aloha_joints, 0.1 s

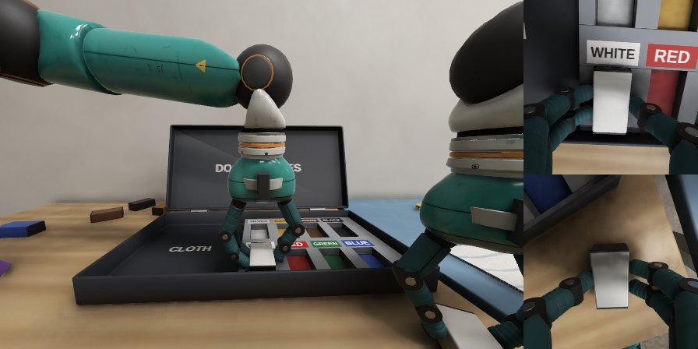R joints 80 64 -58 133 -98 94 11, 357 -159 27, -1 0 -100, -27 -96 0, 34, tips 0 -26 145, 12 26 146, -12 25 147. L joints 108 47 -83 114 -96 81 12, 435 46 40, 11 2 -99, 18 -98 0, 33, tips 0 26 146, 12 -25 147, -12 -25 146. Torso joints 420. Base. Camera 193 13 192, 98 14 -14, 14 -99 0
[1.878, 0.818, -1.440, 1.983, -1.681, 1.422, 0.201, 0.26, 0.000, 0.026, 0.146, 0.012, -0.025, 0.147, -0.012, -0.025, 0.146, 1.391, 1.111, -1.009, 2.329, -1.718, 1.646, 0.195, 0.27, 0.000, -0.026, 0.145, 0.012, 0.026, 0.146, -0.012, 0.025, 0.147, 0.420, 0.000, 0.000, 0.000]

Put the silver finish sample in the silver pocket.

[1.876, 0.817, -1.442, 1.983, -1.684, 1.420, 0.201, 0.30, 0.000, 0.028, 0.146, 0.012, -0.028, 0.147, -0.012, -0.028, 0.146, 1.394, 1.113, -1.006, 2.330, -1.713, 1.648, 0.191, 0.13, 0.000, -0.010, 0.139, 0.012, 0.014, 0.143, -0.012, 0.013, 0.143, 0.420, 0.000, 0.000, 0.000]
